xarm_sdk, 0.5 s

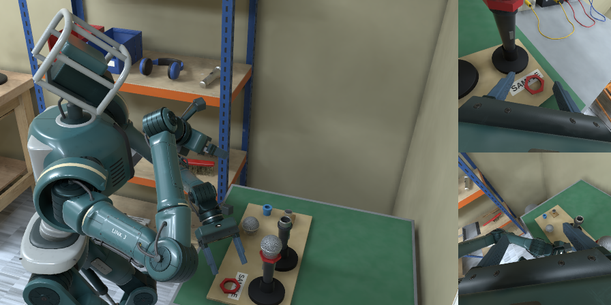R 363 -81 380, 52 58 -62, 72 -69 -5, 110. L 424 -199 70, 31 -72 -62, -92 -39 0, 78. Base. Camera 300 -1162 1016, 10 85 -52, 99 -10 3
right.set_servo_cartesian([363.3, -81.3, 379.6, -175.5, -51.3, 42.5])
right.set_gripper_position(850)
left.set_servo_cartesian([423.7, -199.0, 70.2, -180.0, -51.7, -67.1])
left.set_gripper_position(603)
base.move(0.0, 0.0, 0.0)

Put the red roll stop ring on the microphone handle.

left.set_servo_cartesian([425.2, -213.0, 42.2, -180.2, -51.9, -67.7])
left.set_gripper_position(538)
base.move(-0.1, -0.1, 0.0)
